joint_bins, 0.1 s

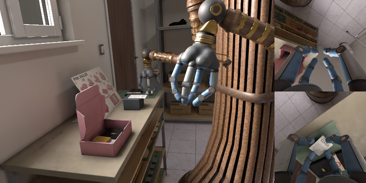R joints 19 -13 33 111 7 -100 -33, 272 -564 39, 0 0 -100, 96 -30 0, 54, tips 0 -40 177, 39 -1 178, 1 33 177, -39 0 178. L joints -51 -36 54 143 26 -99 -29, 417 354 241, 31 1 -95, -67 71 -22, 36, tips 0 28 179, 28 0 179, 0 -28 178, -28 0 179. Torso joints 578. Base. Camera 735 966 454, -22 -94 -25, -96 25 -8

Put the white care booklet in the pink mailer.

128 129 129 132 128 123 127 68 128 128 128 128 128 128 128 128 128 128 128 128 128 128 128 128 128 128 128 47 128 128 128 128 128 128 128 128 128 128 128 128 128 128 128 128
